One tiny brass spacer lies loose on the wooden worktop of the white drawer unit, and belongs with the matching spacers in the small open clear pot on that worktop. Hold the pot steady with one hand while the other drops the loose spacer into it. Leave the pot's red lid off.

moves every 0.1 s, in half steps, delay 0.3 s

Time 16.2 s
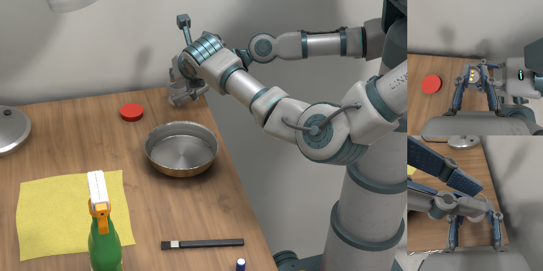C540 R488716546412544482480500598043e614673551 L490705544477567570595500531022e554662446

R504494498 L500434454500500500531
R516480499 L494430447
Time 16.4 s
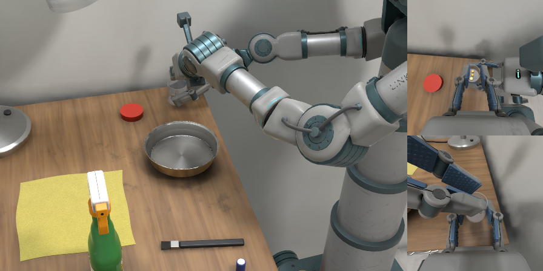C540 R488716546412544482480500598043e614673551 L490702543477567570595500531022e554662445

R530462500 L492434445
R548446496 L494446453
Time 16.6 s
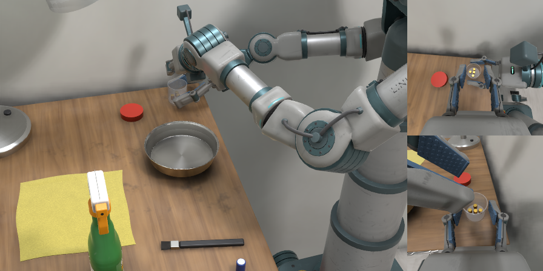C540 R488716546412544482480500598057e614673551 L490697540477567570595500531038e554662441

R563438491 L497460464
R571438488e569450492 L500478480
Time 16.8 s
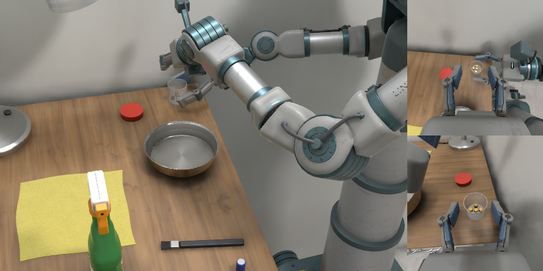C540 R491713546412544482480500598068e616673551 L489688533476567570595501532055e552660436

R571440486e569446514
R561452487e559450517
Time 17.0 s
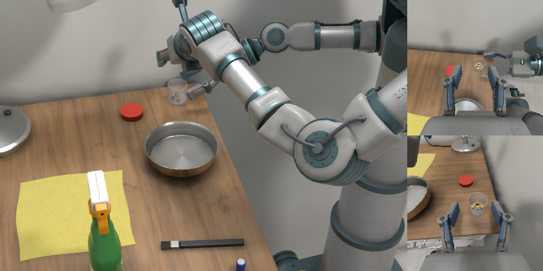C540 R496707546412544482480500598068e621669549 L488683529476567570595501531055e551659431

R547466490e543460510
R527482494e522478506
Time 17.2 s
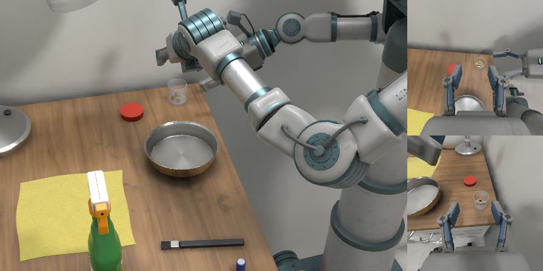C540 R504701545412545482480500598068e629664547 L488681527477567570595500531055e551658429

Re506494504
hold
